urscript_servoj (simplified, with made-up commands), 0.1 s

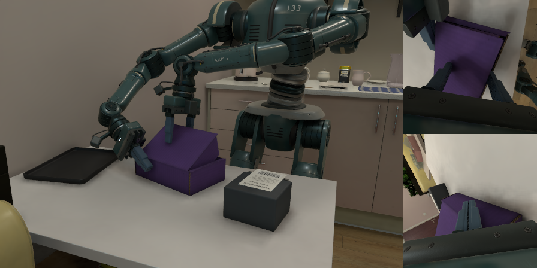R joints 57 37 -81 52 140 -55 -9, 566 -180 47, 16 80 -57, -9 -57 -82, 1. L joints 77 -13 -97 62 71 -77 -21, 462 -146 108, 17 -2 -98, -97 16 -17, 70. Torso joints 463. Base. Camera 1249 403 377, -83 -50 -26, -52 86 1
right: servoj([0.9903, 0.6515, -1.4153, 0.9050, 2.4365, -0.9513, -0.1599])
right: rq_move(254)
left: servoj([1.3396, -0.2255, -1.7008, 1.0817, 1.2395, -1.3397, -0.3657])
left: rq_move(94)
set_torso([0.463])
set_base([0.000, 0.000, 0.0000])

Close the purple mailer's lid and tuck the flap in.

right: servoj([0.9924, 0.6521, -1.4158, 0.9050, 2.4364, -0.9529, -0.1577])
right: rq_move(243)
left: servoj([1.3332, -0.2184, -1.7277, 1.1045, 1.2216, -1.3165, -0.3371])
left: rq_move(96)
set_torso([0.461])
